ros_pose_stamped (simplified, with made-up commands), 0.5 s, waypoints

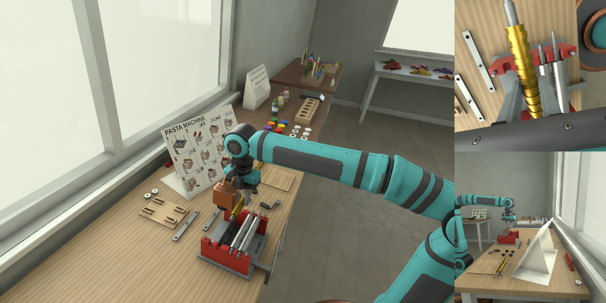R 562 -53 147, -10 -1 -99, -99 0 10, 24. Base. Camera 358 576 740, 34 -78 -53, -90 -43 6
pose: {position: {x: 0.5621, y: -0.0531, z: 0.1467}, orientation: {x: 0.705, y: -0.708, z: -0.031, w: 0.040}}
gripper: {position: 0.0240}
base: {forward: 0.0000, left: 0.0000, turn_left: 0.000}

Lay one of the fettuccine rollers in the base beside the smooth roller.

pose: {position: {x: 0.5690, y: 0.0165, z: 0.1127}, orientation: {x: 0.707, y: -0.704, z: -0.042, w: 0.046}}
gripper: {position: 0.0000}
